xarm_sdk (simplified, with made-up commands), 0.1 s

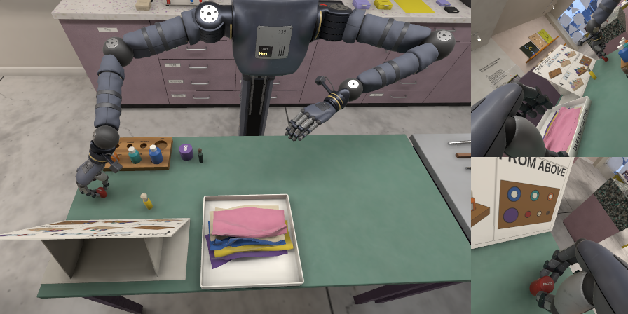R 524 -625 39, 0 0 -100, 56 -83 0, 17, tips 15 30 124, 24 62 126, 6 62 125, -10 40 61, -21 40 55. L 430 53 205, 30 -46 -84, -41 73 -54, 65, tips 15 -7 124, 21 -87 126, 4 -87 125, -12 -88 121, -27 -89 109. Base. Camera 978 -198 826, -59 6 -80, 6 100 3
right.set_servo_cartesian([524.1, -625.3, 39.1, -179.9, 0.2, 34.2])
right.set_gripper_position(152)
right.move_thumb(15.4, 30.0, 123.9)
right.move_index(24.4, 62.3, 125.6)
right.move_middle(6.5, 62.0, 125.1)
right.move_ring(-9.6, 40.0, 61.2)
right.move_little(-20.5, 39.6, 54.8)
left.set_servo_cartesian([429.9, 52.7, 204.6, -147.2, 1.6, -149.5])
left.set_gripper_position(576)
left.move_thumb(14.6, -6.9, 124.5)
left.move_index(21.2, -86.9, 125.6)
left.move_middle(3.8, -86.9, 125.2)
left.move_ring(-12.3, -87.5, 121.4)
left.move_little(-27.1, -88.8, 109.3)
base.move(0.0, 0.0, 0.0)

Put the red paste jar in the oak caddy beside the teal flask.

right.set_servo_cartesian([524.2, -625.4, 39.3, -179.9, 0.2, 34.2])
right.set_gripper_position(22)
right.move_thumb(16.3, 43.0, 119.8)
right.move_index(23.0, 54.7, 123.5)
right.move_middle(6.2, 55.4, 122.6)
right.move_ring(-9.6, 40.0, 58.2)
right.move_little(-20.5, 39.6, 52.8)
left.set_gripper_position(577)
left.move_thumb(14.6, -6.8, 124.5)
left.move_index(21.1, -87.1, 125.6)
left.move_middle(3.9, -87.2, 125.2)
left.move_ring(-12.3, -87.7, 121.4)
left.move_little(-27.0, -89.5, 109.1)
